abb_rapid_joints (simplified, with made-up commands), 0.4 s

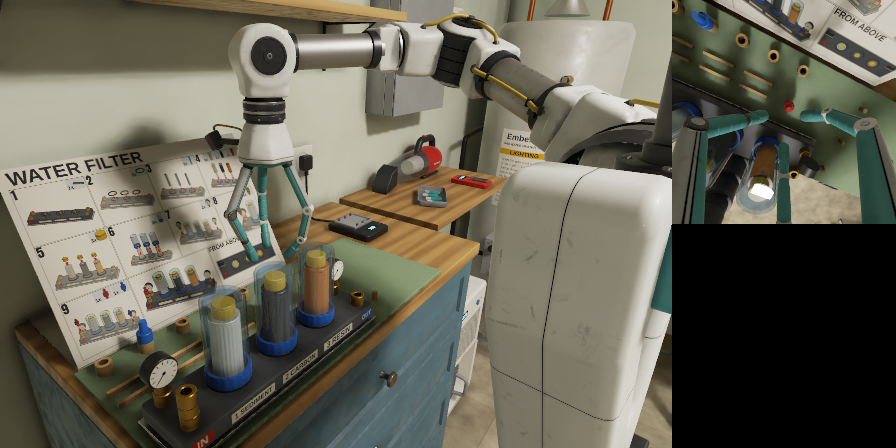R joints 114 26 -101 97 -72 87 -24, 477 0 133, 0 0 -100, 5 -100 0, 47, tips 0 -30 199, 26 15 199, -26 15 199. Torso joints 323. Base. Camera -37 363 433, 66 -65 -38, -70 -71 2
MoveAbsJ [114.3,25.9,-100.7,96.7,-71.7,86.7,-24.4], v10, fine, tool0;
g_MoveTo 47.1;
Set_thumb [0.0,-29.8,199.3];
Set_index [25.9,15.3,199.3];
Set_middle [-26.0,14.9,199.3];
Set_torso [323.4];
Set_base [0.0,0.0,0.0];

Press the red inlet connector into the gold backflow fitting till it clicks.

MoveAbsJ [110.3,26.9,-103.1,98.1,-75.9,82.9,-24.4], v150, fine, tool0;
g_MoveTo 47.3;
Set_thumb [0.0,-30.0,199.4];
Set_index [25.9,15.2,199.8];
Set_middle [-25.8,15.0,199.4];
Set_base [0.0,-0.1,0.0];
